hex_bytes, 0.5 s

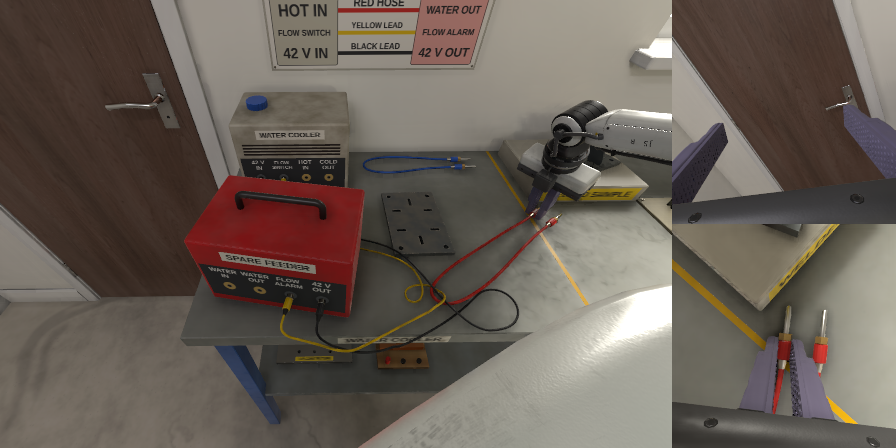R 478 497 524, 25 95 18, 57 0 -82, 14. L -426 -31 88, -36 15 92, 90 31 30, 128. Base. Head -29 46. Camera 1364, 0 72 69, 100 0 0

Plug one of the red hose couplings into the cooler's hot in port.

83D7CE6F880A8007E4FFF800800800800800800000800800800800800
